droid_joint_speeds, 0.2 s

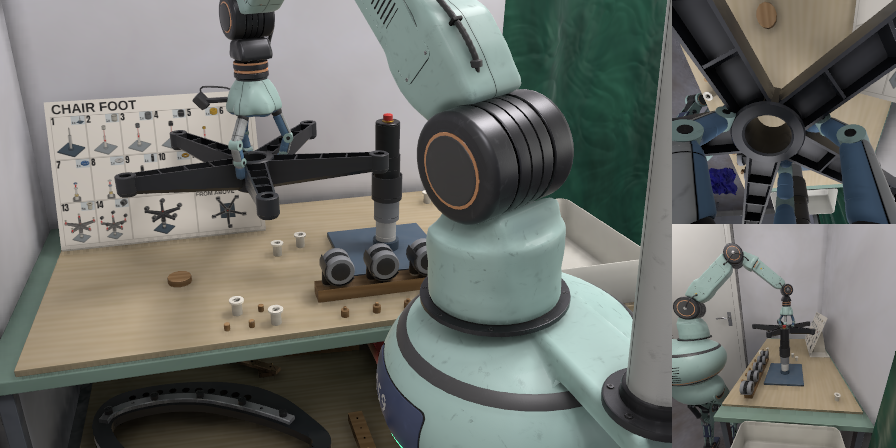R joints 71 35 89 5 54 53, 173 -523 226, -1 1 -100, -61 -79 0, 61, tips 0 -59 146, 23 16 146, -24 16 146. Torso joints 310. Base. Camera 294 576 581, -21 -89 -40, -97 24 -2

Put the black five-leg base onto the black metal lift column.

[0.34, -0.32, 0.14, -0.01, 0.20, -0.33, 0.67, 0.000, -0.006, 0.002, 0.000, 0.000, 0.000, 0.006, 0.007, 0.000, 0.000, 0.000, 0.000, 0.00]
